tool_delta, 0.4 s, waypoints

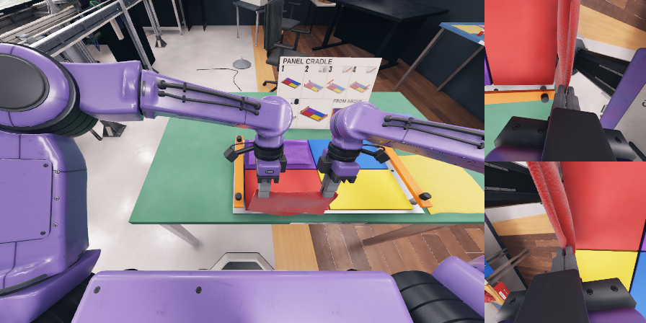R 248 436 203, 0 93 -36, 0 36 93, 5. L 59 415 195, 0 94 -34, 0 -34 -94, 6. Base. Head 0 54. Camera 560, 0 81 58, 100 0 0

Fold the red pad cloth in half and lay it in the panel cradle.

R500517501506500500499 L499477503494500500501 B500500500
